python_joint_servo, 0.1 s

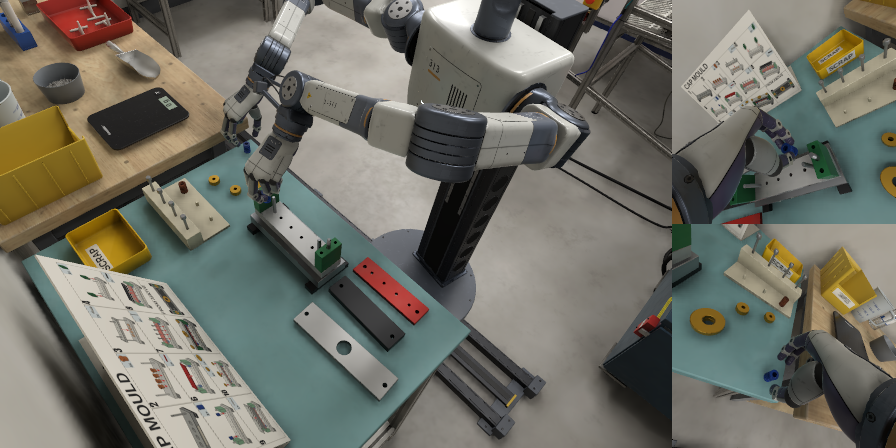R joints 60 83 -71 128 52 -58 52, 469 -334 903, 0 -1 -100, 100 4 0, 40, tips 15 19 124, 24 74 126, 6 75 125, -10 40 66, -21 39 59. L joints 113 4 -110 95 76 -82 110, 545 -54 1003, 1 0 -100, -95 -30 -1, 9, tips 15 -34 124, 24 -56 126, 6 -59 125, -10 -42 56, -22 -42 51. Torso joints 661. Base. Camera 784 535 1709, -36 -49 -79, -84 54 5
right.servo_j([1.048, 1.454, -1.244, 2.228, 0.903, -1.005, 0.906])
right.gripper.move(0.040)
right.move_thumb(0.015, 0.019, 0.124)
right.move_index(0.024, 0.074, 0.126)
right.move_middle(0.006, 0.075, 0.125)
right.move_ring(-0.010, 0.040, 0.066)
right.move_little(-0.021, 0.039, 0.059)
left.servo_j([1.980, 0.072, -1.914, 1.664, 1.318, -1.424, 1.914])
left.gripper.move(0.009)
left.move_thumb(0.015, -0.034, 0.124)
left.move_index(0.024, -0.056, 0.126)
left.move_middle(0.006, -0.059, 0.125)
left.move_ring(-0.010, -0.042, 0.056)
left.move_little(-0.022, -0.042, 0.051)
torso.move(0.661)
base.move(0.000, 0.000, 0.000)

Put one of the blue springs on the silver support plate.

right.servo_j([1.049, 1.454, -1.244, 2.229, 0.903, -1.006, 0.907])
left.servo_j([1.986, 0.056, -1.900, 1.700, 1.335, -1.448, 1.957])
left.gripper.move(0.000)
left.move_thumb(0.016, -0.044, 0.121)
left.move_index(0.022, -0.050, 0.123)
left.move_middle(0.006, -0.056, 0.123)
left.move_ring(-0.010, -0.043, 0.056)
left.move_little(-0.021, -0.041, 0.051)
